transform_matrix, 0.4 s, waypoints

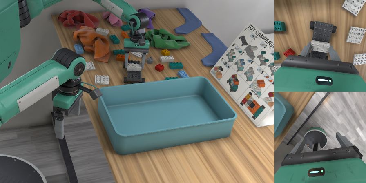R 505 -204 226, 0 0 -100, 0 -100 0, 110. L 533 473 54, 6 -17 -98, -95 -31 0, 62. Base. Camera 891 -1080 1025, -17 80 -57, 96 27 10
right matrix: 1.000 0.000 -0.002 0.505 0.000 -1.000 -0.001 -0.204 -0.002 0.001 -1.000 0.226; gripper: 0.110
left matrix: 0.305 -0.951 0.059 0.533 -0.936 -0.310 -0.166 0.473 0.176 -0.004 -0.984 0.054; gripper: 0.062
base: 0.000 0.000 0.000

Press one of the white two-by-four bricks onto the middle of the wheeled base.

right matrix: 1.000 0.000 -0.001 0.505 0.000 -1.000 0.000 -0.205 -0.001 0.000 -1.000 0.226
left matrix: 0.304 -0.951 0.058 0.533 -0.936 -0.310 -0.167 0.473 0.176 -0.004 -0.984 0.042; gripper: 0.053
